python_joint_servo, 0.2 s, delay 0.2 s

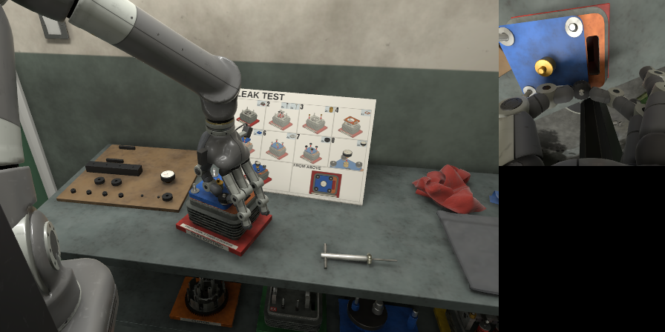R joints -13 28 -72 122 17 62 44, 347 -319 128, 1 0 -100, -76 -65 0, 22, tips 0 -24 157, 30 95 176, 0 21 160, -30 95 177. Torso joints 709. Base. Camera -328 -270 622, 85 -14 -52, -16 -99 0
arm.servo_j([-0.227, 0.481, -1.254, 2.134, 0.297, 1.085, 0.770])
arm.gripper.move(0.022)
arm.move_thumb(0.000, -0.024, 0.157)
arm.move_index(0.030, 0.095, 0.176)
arm.move_middle(0.000, 0.021, 0.160)
arm.move_ring(-0.030, 0.095, 0.177)
torso.move(0.709)
base.move(0.000, 0.000, 0.000)

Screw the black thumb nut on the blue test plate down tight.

arm.servo_j([-0.228, 0.483, -1.255, 2.134, 0.298, 1.085, 0.776])
arm.gripper.move(0.033)
arm.move_thumb(0.000, -0.032, 0.158)
arm.move_index(0.030, 0.100, 0.173)
arm.move_middle(0.000, 0.029, 0.160)
arm.move_ring(-0.030, 0.100, 0.174)
